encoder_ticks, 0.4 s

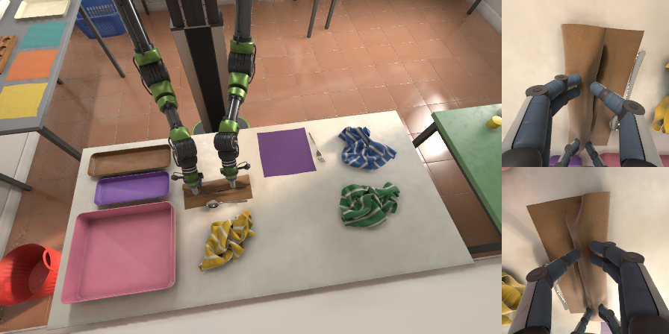R joints -16 18 63 -16 -43 -155, 616 -86 46, 0 0 -100, -100 1 0, 13, tips 0 -16 146, 12 14 147, -12 14 146. L joints -18 17 64 -17 -43 -154, 608 77 45, 1 1 -100, 100 0 1, 13, tips 0 15 145, 12 -14 146, -12 -15 147. Torso joints 765. Base. Camera 1044 117 1057, -44 5 -90, 13 99 -1
1861,2252,2764,1866,1556,280,13,0,-16,146,12,14,147,-12,14,146,1845,2238,2781,1849,1553,301,13,0,15,145,12,-14,146,-12,-15,147,765,0,0,2048

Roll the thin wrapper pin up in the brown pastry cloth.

1858,2227,2804,1861,1566,281,24,0,-21,146,12,20,147,-12,21,146,1843,2215,2820,1847,1557,302,24,0,21,145,12,-21,146,-12,-21,147,765,0,0,2048
